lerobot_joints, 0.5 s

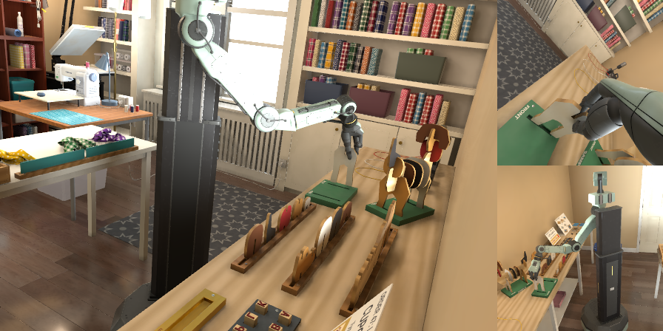R joints -96 39 69 19 -75 -50, -67 715 181, 13 17 -98, -80 60 0, 2, tips 17 43 149, 29 64 151, 3 64 149, -13 52 67. Torso joints 765. Base. Camera 1537 -10 632, -94 16 -31, 13 99 11
{"j1.pos": -96.2, "j2.pos": 39.1, "j3.pos": 69.2, "j4.pos": 19.4, "j5.pos": -75.0, "j6.pos": -50.4, "grip.pos": 2, "thumb_x.pos": 17.3, "thumb_y.pos": 42.6, "thumb_z.pos": 149.2, "index_x.pos": 29.4, "index_y.pos": 63.7, "index_z.pos": 151.1, "middle_x.pos": 2.5, "middle_y.pos": 64.1, "middle_z.pos": 148.8, "ring_x.pos": -13.3, "ring_y.pos": 51.7, "ring_z.pos": 67.1, "t1.pos": 764.6, "forward.pos": 0.0, "left.pos": 0.0, "turn_left.pos": 0.0}

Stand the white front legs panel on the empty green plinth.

{"j1.pos": -95.5, "j2.pos": 39.0, "j3.pos": 68.1, "j4.pos": 22.1, "j5.pos": -74.3, "j6.pos": -50.5, "grip.pos": 0, "thumb_x.pos": 20.4, "thumb_y.pos": 83.9, "thumb_z.pos": 130.1, "index_x.pos": 25.5, "index_y.pos": 40.2, "index_z.pos": 139.9, "middle_x.pos": 6.8, "middle_y.pos": 47.0, "middle_z.pos": 138.7, "ring_x.pos": -13.3, "ring_y.pos": 51.8, "ring_z.pos": 67.1, "t1.pos": 764.7, "forward.pos": 0.0, "left.pos": 0.0, "turn_left.pos": 0.0}
